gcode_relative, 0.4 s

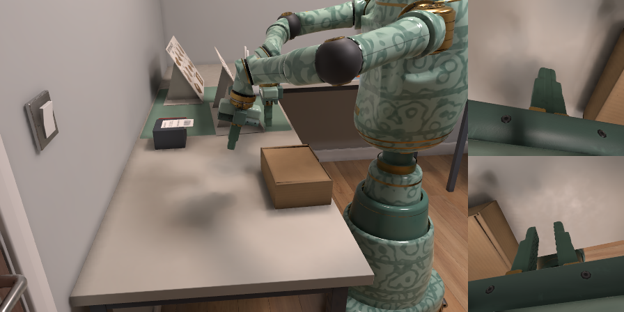R 440 39 925, 0 -1 -100, 13 -99 1, 22. L 540 243 931, 25 4 -97, -96 -13 -25, 0. Base. Camera 431 1227 1370, 9 -90 -43, -100 -9 -4

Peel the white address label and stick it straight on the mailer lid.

M100 (base) 28.4 -37.2 -0.6
